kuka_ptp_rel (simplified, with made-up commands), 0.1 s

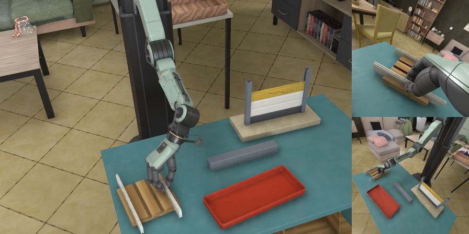R joints -15 43 40 -41 -70 94, 813 69 849, 20 3 -98, 42 -91 6, 4, tips 20 44 148, 30 68 150, 8 67 150, -14 52 67. Torso joints 695. Camera 1800 155 1900, -80 -2 -61, 3 100 -7

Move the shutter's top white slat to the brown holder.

GRIP(0.0)
SET_thumb({thumb_x 0.0, thumb_y -11.0, thumb_z 3.0})
SET_index({index_x 1.0, index_y 4.0, index_z 2.0})
SET_middle({middle_x 1.0, middle_y 5.0, middle_z 3.0})
